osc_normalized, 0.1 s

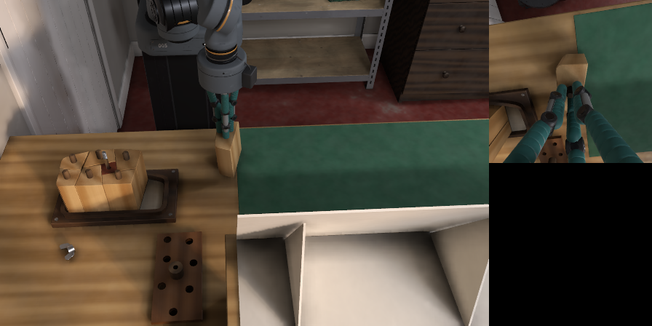R 507 143 963, 1 0 -100, -57 82 0, 12. Base. Camera 1332 154 1718, -69 3 -73, 4 100 -1

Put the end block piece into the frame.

[0.000, 0.000, 0.000, 0.000, 0.000, 0.000, 1.00, 0.000, 0.000, 0.000]
